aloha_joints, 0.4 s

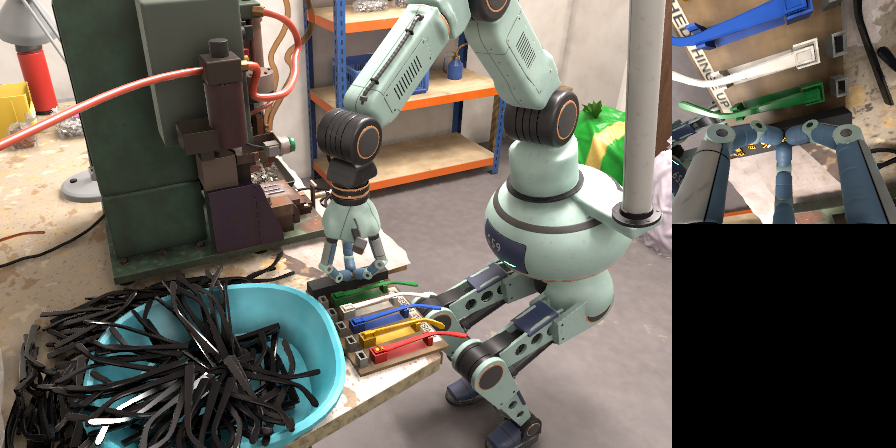R joints -20 24 89 -6 55 69, 507 177 26, 0 0 -100, 69 -72 0, 5, tips 0 -10 132, 9 5 132, -9 5 133. Torso joints 50. Base. Camera 848 926 593, -34 -80 -49, -92 40 -3
[-0.351, 0.411, 1.556, -0.102, 0.954, 1.210, 0.04, 0.000, -0.010, 0.132, 0.009, 0.005, 0.132, -0.009, 0.005, 0.133, 0.050, 0.000, 0.000, 0.000]

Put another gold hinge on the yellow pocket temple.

[-0.360, 0.410, 1.535, -0.103, 0.977, 1.187, 0.00, 0.000, -0.005, 0.129, 0.003, 0.002, 0.128, -0.002, 0.001, 0.128, 0.050, 0.000, 0.000, 0.000]
